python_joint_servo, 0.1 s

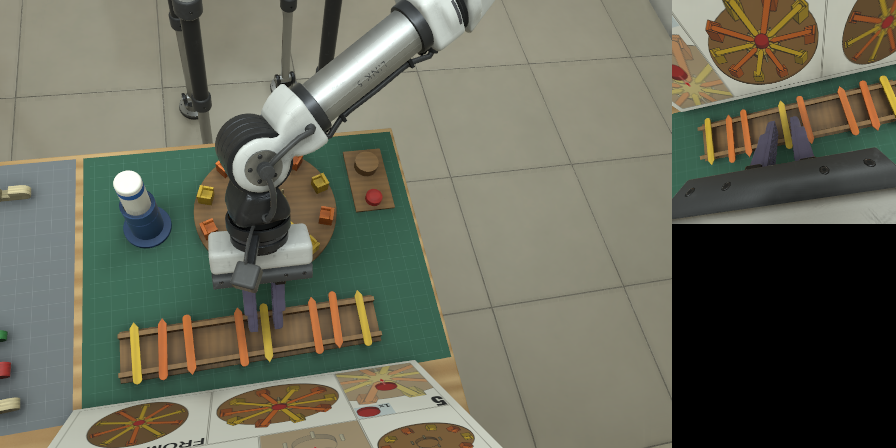R joints -26 107 108 104 111 57 -78, 813 -213 48, 52 -10 -85, -18 -98 1, 19. Torso joints 569. Camera 980 -266 694, -36 25 -90, 35 93 12
arm.servo_j([-0.457, 1.863, 1.893, 1.823, 1.936, 1.000, -1.367])
arm.gripper.move(0.019)
torso.move(0.569)

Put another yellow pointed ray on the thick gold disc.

arm.servo_j([-0.447, 1.844, 1.907, 1.811, 1.956, 0.993, -1.372])
